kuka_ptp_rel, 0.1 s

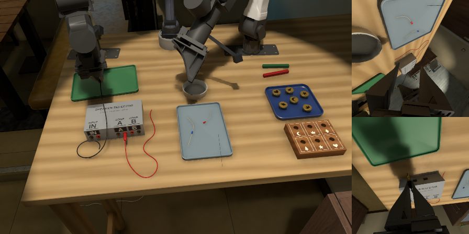R joints 20 7 101 63 90 10, 340 -191 100, 15 5 -99, -18 98 2, 8. L joints 45 -14 137 7 93 -59, 354 77 109, 59 -50 -63, 73 0 69, 52. Camera 982 73 620, -68 -5 -73, -3 100 -5

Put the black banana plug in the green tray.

R: PTP_REL {A1 0.40, A2 -3.73, A3 5.58, A4 -1.32, A5 0.47, A6 0.17}
R: GRIP(3.6)
L: PTP_REL {A1 -0.17, A2 -0.13, A3 0.33, A4 -0.13, A5 -0.35, A6 -0.34}
